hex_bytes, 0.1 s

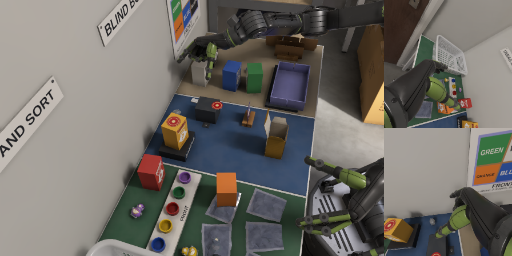R -42 631 798, -51 70 -49, -76 -11 64, 72, tips 15 -12 123, 15 105 124, 6 44 74, -10 40 66, -22 39 60. L 173 532 293, -91 22 35, 26 -33 91, 96, tips 15 12 123, 21 -106 124, 4 -106 125, -13 -107 122, -28 -104 102. Base. Camera 789, -6 75 65, 100 7 0

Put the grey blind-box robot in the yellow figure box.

7BD7D282F84D8068EF3FE800800800800800800800800800800800800800800800800800800800800800000800800800800800800800800800800800800800800800800800800
